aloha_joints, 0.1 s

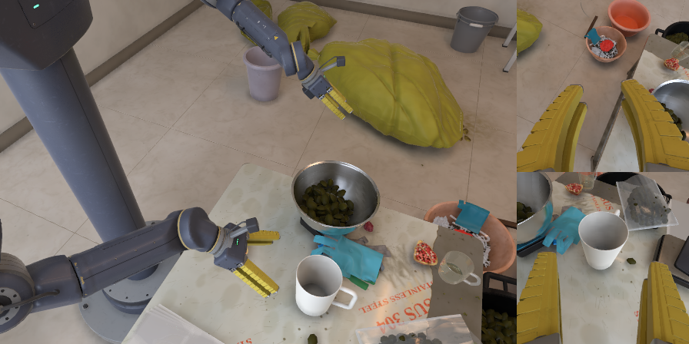R joints 8 31 -52 93 -15 -50 -93, 537 -203 195, 81 5 -59, 6 -100 0, 110. L joints 38 41 -67 83 23 -50 -86, 707 320 287, 72 1 -69, 20 -96 19, 51. Camera 547 -622 979, -8 67 -73, 99 12 0
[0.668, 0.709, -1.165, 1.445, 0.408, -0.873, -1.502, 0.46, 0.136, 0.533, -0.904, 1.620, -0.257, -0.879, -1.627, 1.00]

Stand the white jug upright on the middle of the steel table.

done
